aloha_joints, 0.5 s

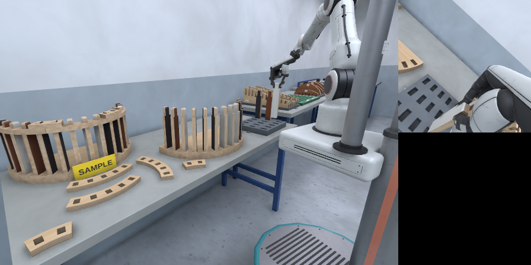R joints 40 23 89 23 66 -102, 615 -299 260, 2 -1 -100, 92 40 2, 7, tips 21 47 176, 22 85 177, 9 64 89, -15 61 80, -31 59 72. Torso joints 531. Base. Camera -341 849 402, 83 -47 -31, -50 -87 -2
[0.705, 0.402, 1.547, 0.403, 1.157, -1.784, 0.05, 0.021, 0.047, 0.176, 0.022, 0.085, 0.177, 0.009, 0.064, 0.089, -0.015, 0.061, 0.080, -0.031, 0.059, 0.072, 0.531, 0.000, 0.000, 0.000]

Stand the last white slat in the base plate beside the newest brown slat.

[0.539, 0.357, 1.618, 0.385, 1.264, -1.967, 0.00, 0.024, 0.072, 0.167, 0.026, 0.061, 0.168, 0.009, 0.064, 0.088, -0.015, 0.061, 0.079, -0.031, 0.059, 0.073, 0.531, 0.000, 0.000, 0.000]
